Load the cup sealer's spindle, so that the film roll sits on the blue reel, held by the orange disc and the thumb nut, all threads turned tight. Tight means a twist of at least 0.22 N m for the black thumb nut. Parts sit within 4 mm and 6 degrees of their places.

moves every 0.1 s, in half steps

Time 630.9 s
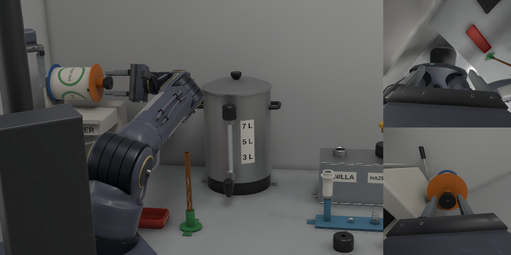C517 R433607716403500523509409542045e493596625 L402580588500600500590500543110e361529521

R498496496473500507500
R498498496440500513500
R498498496410500519500
R498498496395500524500
R498498496391500526500
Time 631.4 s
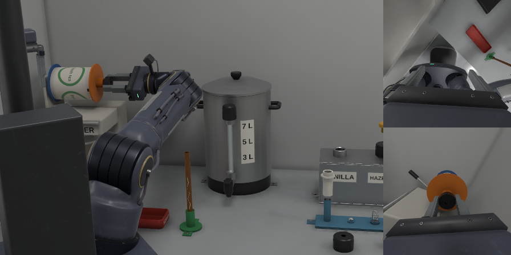C517 R433606716403500523521463590039e492595625 L402580588500600500590500543110e361529521

R498498496393498525500
R498498496393498525500
R498498496393498525500
R498498496391498526500
R498498496393498525500
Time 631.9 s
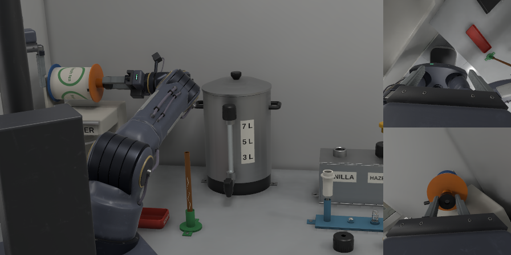C517 R433606716403500522518562577039e491594626 L402580588500600500590500543110e361529521

R498498496391498526500
R498498496391498526500
R498498496391498526500
R498498496393500525500
R498498496391500526500
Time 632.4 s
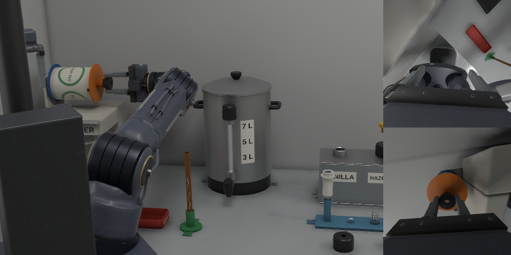C517 R433606716403500522497599486039e490593626 L402580588500600500590500543110e361529521

R498498496393500525500
R498498496391500526500
R498498496391500526500
R498498496393500525500
R498498496391500526500
